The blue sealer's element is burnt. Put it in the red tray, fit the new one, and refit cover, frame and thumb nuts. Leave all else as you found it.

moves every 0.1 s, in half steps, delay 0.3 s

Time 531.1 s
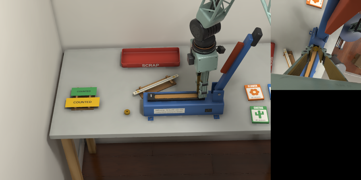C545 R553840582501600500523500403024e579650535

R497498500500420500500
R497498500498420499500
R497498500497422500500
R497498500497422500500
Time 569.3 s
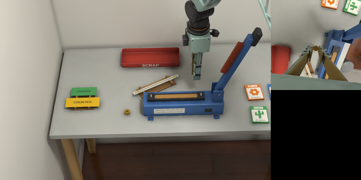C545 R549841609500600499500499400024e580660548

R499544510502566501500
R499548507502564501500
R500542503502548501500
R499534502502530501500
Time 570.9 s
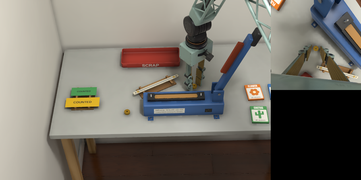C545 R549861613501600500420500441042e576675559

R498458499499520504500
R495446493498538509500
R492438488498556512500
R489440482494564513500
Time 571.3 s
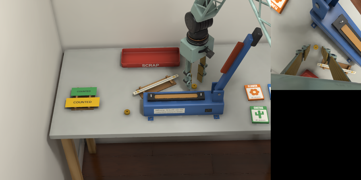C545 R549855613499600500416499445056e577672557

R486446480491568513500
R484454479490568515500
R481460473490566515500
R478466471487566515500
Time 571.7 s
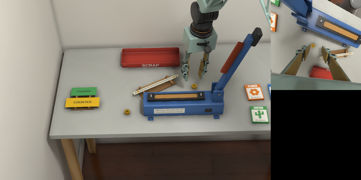C545 R547842610490600501402491485056e583662550

R476470469484566515500
R476476466483566517500
R474480462481566516500
R473482461480564517500
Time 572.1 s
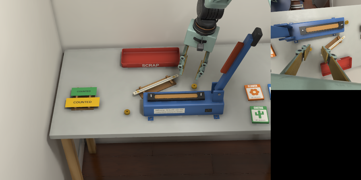C545 R542834604480598501409481537056e587654544

R470488458479562516500
R468494457476562516500
R466500453476562516500
R466512450474558515500
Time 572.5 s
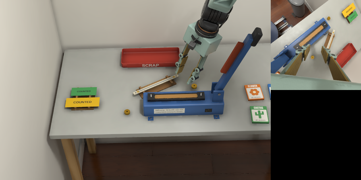C545 R536829596470595502442480579056e589649539

R466520453474552515500
R476526469481538513500
R490526484488522508500
R497516495
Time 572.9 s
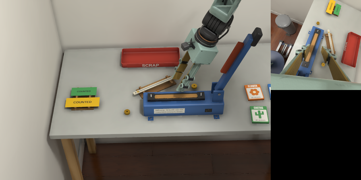C545 R529830585460592501486493599056e587647536

R498506499
hold
R500500500500500500500
hold
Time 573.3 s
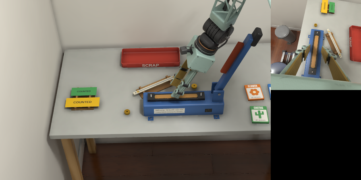C545 R527835582456590501501500600056e585650539

hold
R500508500
R501518498
R500526500
R500528500
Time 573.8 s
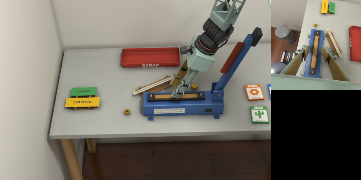C545 R527835582456590501501500600056e585650539

R500524500
R503520500
hold
R500502500
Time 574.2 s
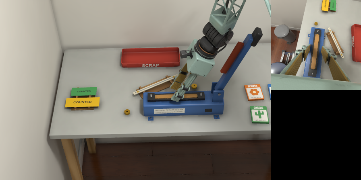C545 R527840582456590501501500600056e583654542

hold
R499500502500500500479
hold
hold
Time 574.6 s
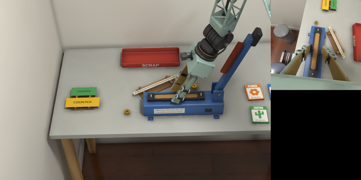C545 R527842582456590501501500600056e583656544

hold
hold
hold
hold
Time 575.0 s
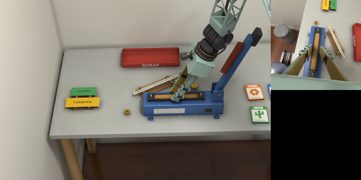C545 R527842582456590501501500600037e583656544

hold
R500494500
R500488500
R500486500
R500488500
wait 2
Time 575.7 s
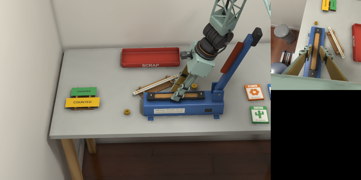C545 R527841582456590501501500600037e583655544

R500500500
hold
R500498500
R500490500
R500478500
R500464503
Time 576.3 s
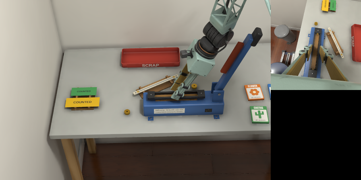C545 R527839582456590501501500600037e584654542

R501458511
R503454539
R508458570
R513470593
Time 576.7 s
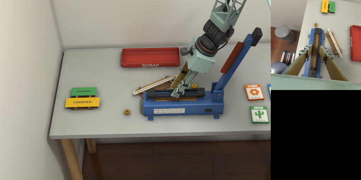C545 R527835582456590501501500600037e585651540

R517486601
R521498605
R526506601
R535510598
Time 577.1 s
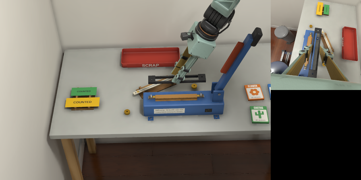C545 R529826596457590500501500600037e590649540

R542518596
R550522590
R556526585
R564530579
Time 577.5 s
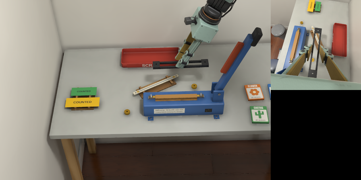C545 R535827618457590499500502600037e596657551

R570534573
R573538565
R576542559
R578546553
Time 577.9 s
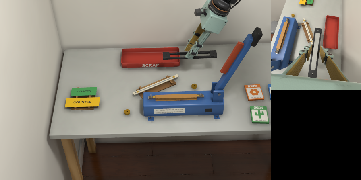C545 R547832637456590499500502600037e604667563

R579552546
R571560540
R559564532
R537560518
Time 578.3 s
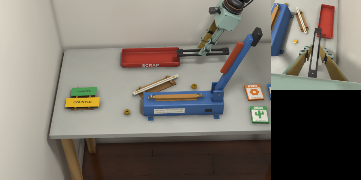C545 R564842650456590499501501600037e614678573

R518548507
R504534501
R500522500
R500510500
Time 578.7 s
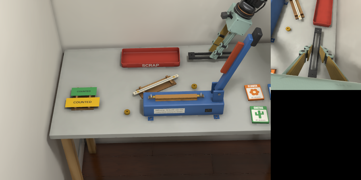C545 R577855657455589499501501600037e622689581

R500502500501500498518
hold
hold
hold
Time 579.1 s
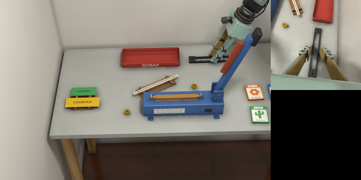C545 R578860658456590500501500600037e622693583

hold
hold
hold
hold
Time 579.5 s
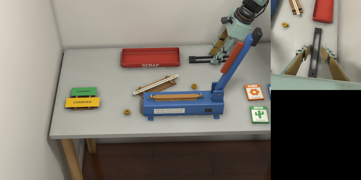C545 R578860658456590501501500600055e622693583

R500490500
R500478500500500500490
R498468499
R495462496
R480450483
R463438469
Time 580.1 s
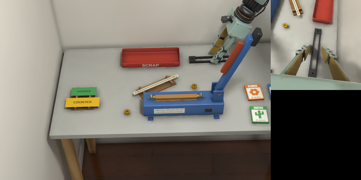C545 R578858658456590501501500600055e622691582

R448440453
R437448444
R433456437
R434462433
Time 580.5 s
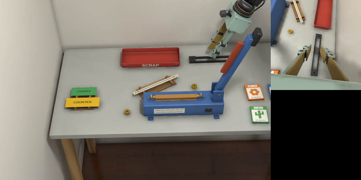C545 R573847654456590501501499600045e619682576

R435468429
R436470427
R437476423
R440480420
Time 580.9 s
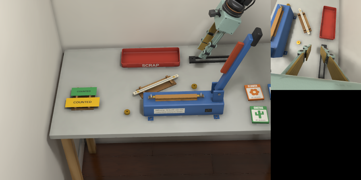C545 R559837641457590502502499600045e610669566

R445482416
R449484415
R452490412
R454494409
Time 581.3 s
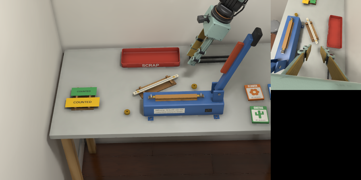C545 R546831624457590502502499600045e602659555

R459498407
R463504408
R466516413
R473524424
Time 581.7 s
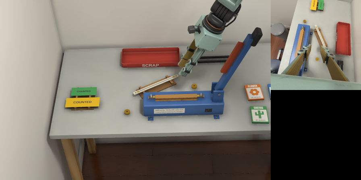C545 R535829604457590502502499600045e594652545

R483526452
R493524478
R498516493496500502500
R500506497
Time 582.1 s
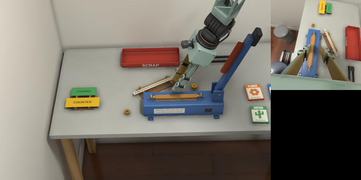C545 R528832585457590502502499600045e587649538

hold
hold
hold
hold
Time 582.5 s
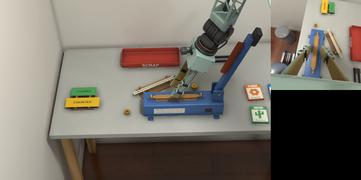C545 R527835582456590501502500600045e585651539

R500508500
R500518500
R500526500503500500500
R500526500
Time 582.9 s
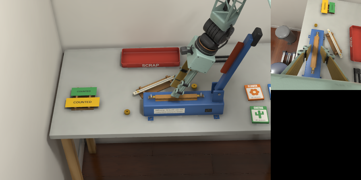C545 R527835582456590500502500600045e585651540

R498524499
R499520502
R500510500
hold
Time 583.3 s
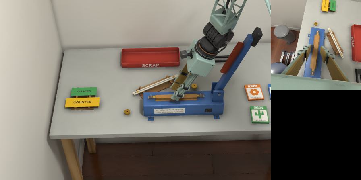C545 R527840582456590501501499600045e583654542

hold
R500500500500500500472
hold
hold
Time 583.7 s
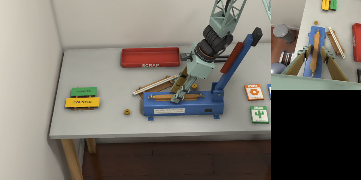C545 R527843582456590501501499600045e582656544

hold
hold
hold
hold
